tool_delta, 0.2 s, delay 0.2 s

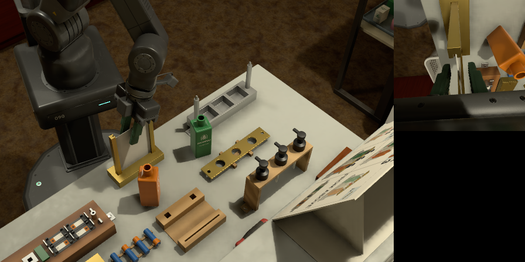R -160 990 818, -25 94 -22, 66 0 -76, 28. Camera 1128, 0 77 64, 100 0 0

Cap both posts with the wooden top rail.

R501501431500500500503
